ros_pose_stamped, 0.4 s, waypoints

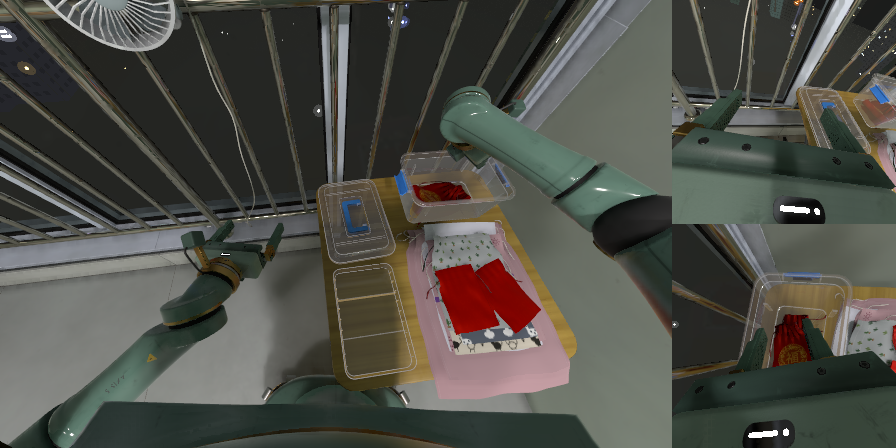R 713 -340 678, 33 -56 -76, -89 -46 -5, 50. L 505 191 652, 92 -12 -36, -9 -99 9, 110. Base. Camera 266 1 1091, 50 1 -87, 2 -100 0
right_pose: {position: {x: 0.7126, y: -0.3396, z: 0.6784}, orientation: {x: 0.796, y: -0.497, z: 0.307, w: 0.159}}
right_gripper: {position: 0.0501}
left_pose: {position: {x: 0.5048, y: 0.1905, z: 0.6517}, orientation: {x: 0.826, y: -0.014, z: 0.560, w: 0.063}}
left_gripper: {position: 0.1100}
base: {forward: 0.0000, left: 0.0000, turn_left: 0.000}

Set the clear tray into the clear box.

right_pose: {position: {x: 0.7003, y: -0.2796, z: 0.6794}, orientation: {x: 0.852, y: -0.307, z: 0.407, w: 0.121}}
left_pose: {position: {x: 0.5047, y: 0.1905, z: 0.6519}, orientation: {x: 0.826, y: -0.014, z: 0.560, w: 0.063}}
base: {forward: 0.0000, left: -0.0001, turn_left: 0.000}
